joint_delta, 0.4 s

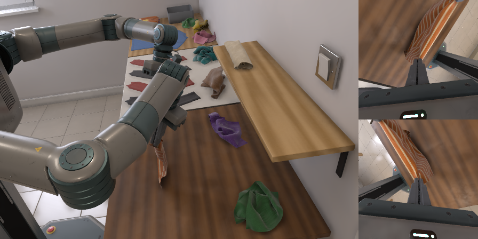R joints 82 28 -79 90 -76 94 16, 576 -76 962, -31 22 -93, 67 -64 -37, 2. L joints 84 36 -83 92 -73 94 10, 576 149 963, -31 -21 -93, -67 -64 37, 2. Torso joints 707. Base. Camera 643 -810 1528, 2 83 -56, 99 -10 -11

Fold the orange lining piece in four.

R486496486485416447464498 L484494491486414444470498 B500500500
